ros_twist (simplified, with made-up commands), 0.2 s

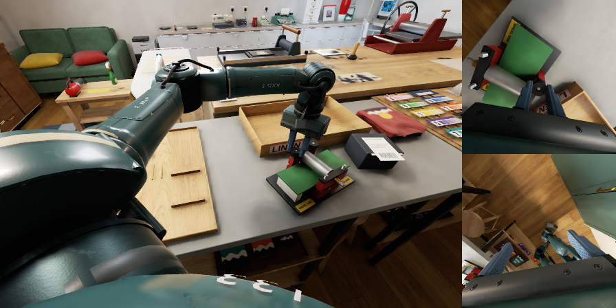R 318 -362 1093, -1 0 -100, -85 -53 1, 110. L 547 196 951, 0 -1 -100, -2 100 -1, 27. Base. Head 41 42. Camera 92 55 1326, 56 49 -67, 66 -75 0

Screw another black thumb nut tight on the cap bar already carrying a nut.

right_twist: {linear: {x: 0.000, y: 0.000, z: 0.000}, angular: {x: 0.00, y: 0.00, z: 0.00}}
right_gripper: {position: 0.110}
left_twist: {linear: {x: 0.000, y: 0.000, z: 0.000}, angular: {x: 0.03, y: -0.04, z: -1.89}}
left_gripper: {position: 0.010}
cmd_vel: {linear: {x: 0.000, y: 0.000}, angular: {z: 0.00}}
head: {pan: 0.00, tilt: 0.00}
